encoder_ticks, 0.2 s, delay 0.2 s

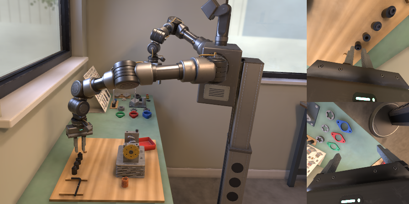R joints 120 32 -113 124 -71 17 -67, 446 -218 1146, 0 0 -100, -92 39 0, 110. L joints 88 29 -123 51 -61 19 71, 636 403 928, 0 0 -100, 74 68 0, 22. Torso joints 849. Base. Camera 88 1431 1533, 19 -93 -30, -97 -22 6
3412,2413,763,3454,1242,2244,1281,110,3050,2372,645,2633,1352,2265,2856,22,849,0,0,2048

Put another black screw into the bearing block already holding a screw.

3412,2413,763,3453,1242,2244,1280,110,3039,2366,643,2617,1361,2267,2852,22,849,0,0,2048
